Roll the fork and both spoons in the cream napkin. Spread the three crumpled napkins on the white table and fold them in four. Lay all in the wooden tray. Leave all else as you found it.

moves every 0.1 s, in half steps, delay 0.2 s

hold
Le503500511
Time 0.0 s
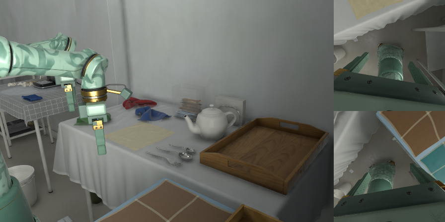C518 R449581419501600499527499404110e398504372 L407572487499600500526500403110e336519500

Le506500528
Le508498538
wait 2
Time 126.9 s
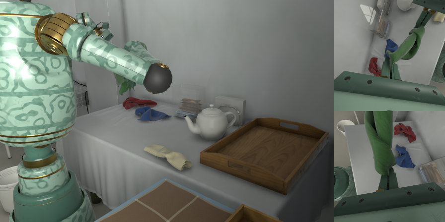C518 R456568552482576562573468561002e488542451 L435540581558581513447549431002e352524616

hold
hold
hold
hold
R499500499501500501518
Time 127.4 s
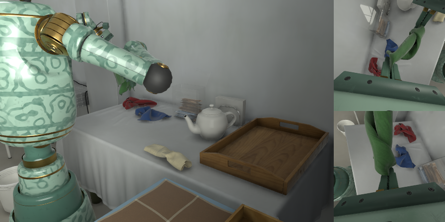C518 R456568552482576562573468561002e488542451 L435540581558581513447549431002e352524616

hold
R501500499500498503529
R501502499502498504500
R503504497503498506500
R504506490504498510500
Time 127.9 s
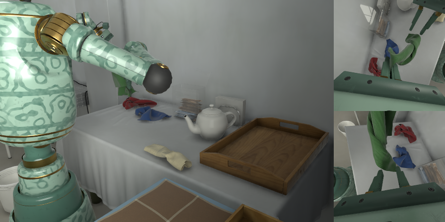C518 R456569552481576562573468561040e488542451 L435540581558581513447549431002e352524616

R507508484506496514500 L499498499501500501500
R511510477510494518500 L497496500
R514512474515494522500 L497494503501498501500
R512516476515494522500 L496492504503498503500
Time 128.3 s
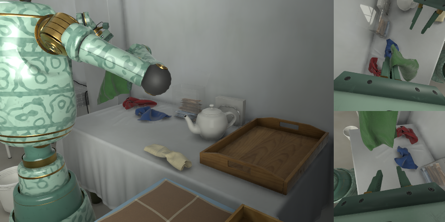C518 R457570550474572564573472562040e487542446 L435540581557581513446549431002e352524616

R509516481515494522500 L493492504
R504516490516496521500 L493490504503500503500
R499518499515496519500 L493490507503500503500
R496522504515494519500 L493490507503498503500
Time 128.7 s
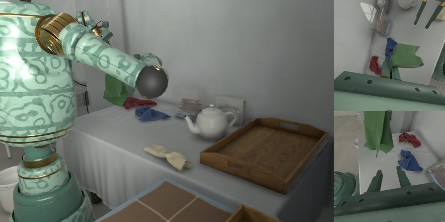C518 R459573545460560569575477563040e485541435 L434539581556582514446549432002e352522616

R496524507516494521500 L493492504503498503500
R495524509516496521500 L493492504503498503500
R493524510516496521500 L493492504503500503500
R492524509515496519500 L494492503503500503500
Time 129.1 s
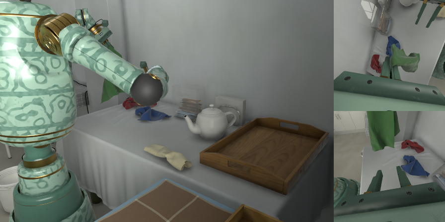C518 R459578546449545573575482563040e481547434 L432537583554582517446549432002e352519617

R492524509515496517500 L496494504
R493520507513496515500 L497496503501500501500
R493518507510496513500 L497496500
R494512506507498510500
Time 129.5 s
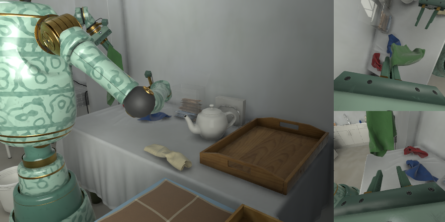C518 R458583548442529576576486564040e474557436 L431536584552583518445549433002e351517618

R496508504
R499502501501500501500 L500498500
hold
hold
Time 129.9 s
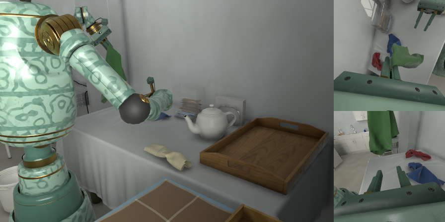C518 R457586549438520576576488564040e471562439 L431536584552583519445550433002e351516618

hold
hold
hold
hold
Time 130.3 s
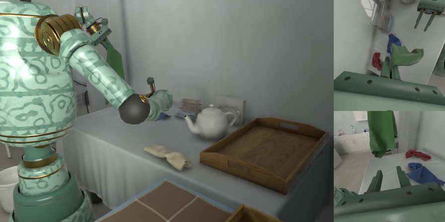C518 R457586549438520576575487564040e471562439 L431536584552583519445550433002e351516618

hold
hold
hold
hold
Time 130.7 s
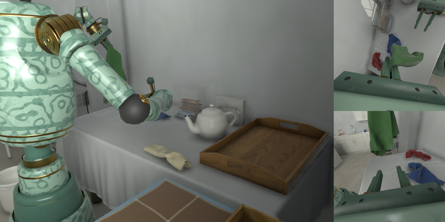C518 R457586549438520576575487564040e471562439 L431536584552583519445550433002e351516618

hold
hold
hold
hold
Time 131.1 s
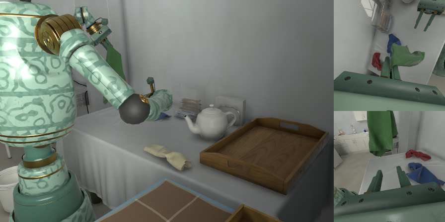C518 R457586549438520576575487564040e471562439 L431536584552583519445550433002e351516618

hold
hold
hold
hold
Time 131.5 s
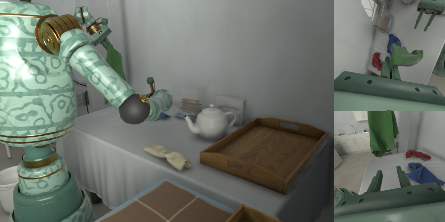C518 R457586549438520576575487564040e471562439 L431536584552583519445550433002e351516618

hold
hold
hold
hold
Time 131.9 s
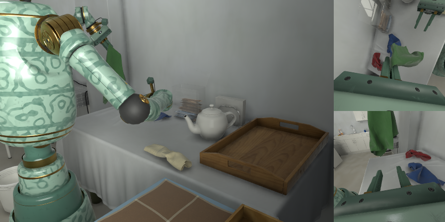C518 R457586549438520576575487564040e471562439 L431536584552583519445550433002e351516618

hold
hold
hold
hold
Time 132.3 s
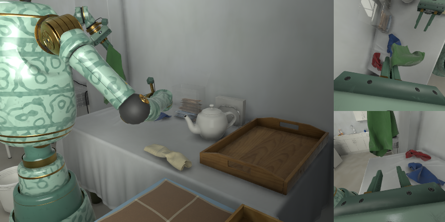C518 R457586549438520576575487564040e471562439 L431536584552583519445550433002e351516618

hold
hold
hold
hold
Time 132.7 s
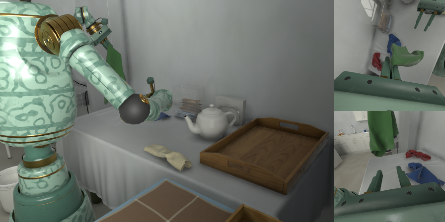C518 R457586549438520576575487564040e471562439 L431536584552583519445550433002e351516618

R499498504499500501500
R496494510496498502500
R495490517494496500500
R492484526492494500500
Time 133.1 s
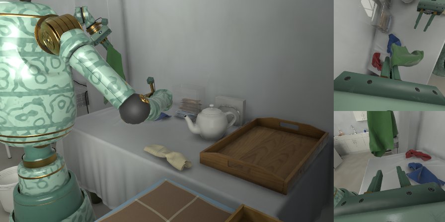C518 R457586550438520576575488565040e471562440 L431536584552583519445550433002e351516618

R491482533490494502500
R489480537490494502500
R487478540487494502500
R484478540487492502500
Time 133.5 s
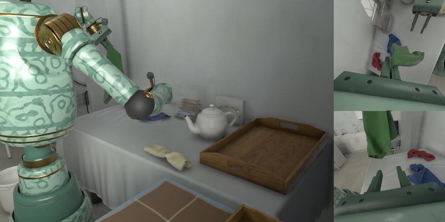C518 R455582556435524572573493568040e474560445 L431536584552583519445550433002e351516618

R481480540489492503500
R482484539490494502503
R481486534492494500500
R478492529493494502500
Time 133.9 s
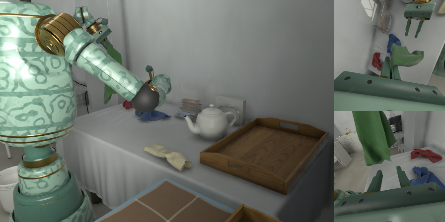C518 R452578565431529566569501572041e478558456 L431536584552583519445550433002e351516618

R475496526494496503500
R475500523497498503500
R472504520499498501500
R468504522499498501500
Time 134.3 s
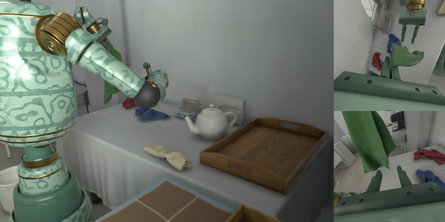C518 R447577571428531562566505575043e478557465 L431536584552583519445550433002e351516618

R471506522499498501500
R475506518497498503500
R480504512
R487502507
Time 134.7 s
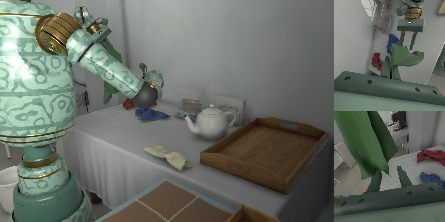C518 R441578576426530560565507576043e476559470 L431536584552583519445550433002e351516618

R493502504
hold
hold
hold
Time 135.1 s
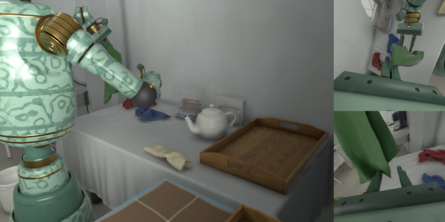C518 R439579577426531560565508576043e475560473 L431536584552583519445550433002e351516618

R499498499500500500489
R497498497500500500478
R494500497
R494500497500500500490
R493500499
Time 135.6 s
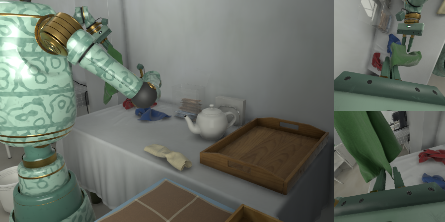C518 R438579577426531560565508576021e475560472 L431536584552583519445550433002e351516618

R493500499500500500495
R494500497500500500495
R497498497500500500495
R499498499
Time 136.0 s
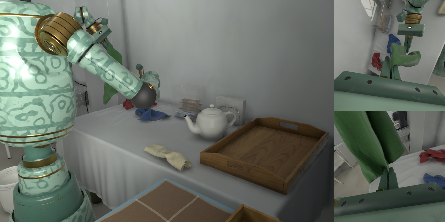C518 R437579577426531560565508576002e475560472 L431536584552583519445550433002e351516618

hold
hold
hold
hold
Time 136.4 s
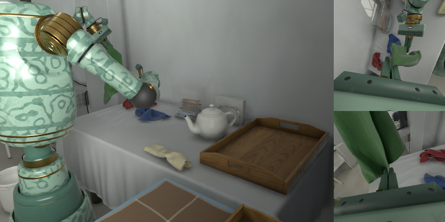C518 R437579577426531560565508576002e475560472 L431536584552583519445550433002e351516618

R499498499
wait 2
R501500499500500497500
R506498494 L501500499
R511496491497502494500e517486491 L503502497501500501500
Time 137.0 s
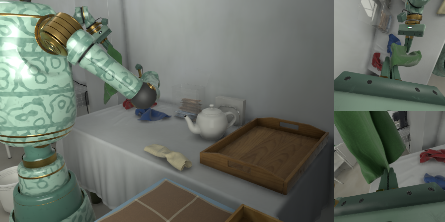C518 R437579577426531560565508576002e475560472 L431536584552583519445550433002e351516618

R517496488496502490500e521480487 L504502496
R522496483495502487500e521478484 L504502496500498503500
R525496480494502486500 L506502497
R529496478493504485500 L507504496501500501500
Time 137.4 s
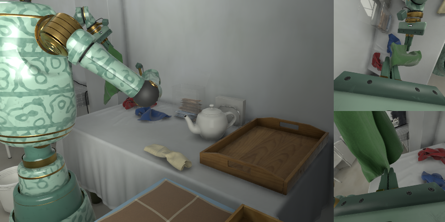C518 R439579575428535560566507575002e477558470 L432536584552584519444549433002e352516617

R532494478494504483500 L508506494501500501500
R535494475493502482500 L508506494500500503500
R533494474491502480500 L508504494502500504500
R533492474491504480500 L508506494
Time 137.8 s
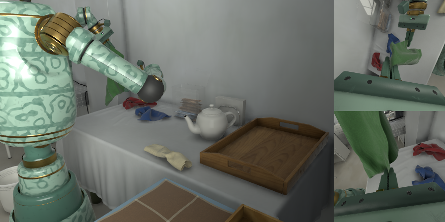C518 R445578571434545560568503573002e482553466 L433537583550584519444549433002e355516617

R533492474493504482500 L508506494501500501500
R535492475494504480500 L511508494500498503500e518506493
R536490474492504479500 L513508493502498504500
R539488471491506478500 L514512491
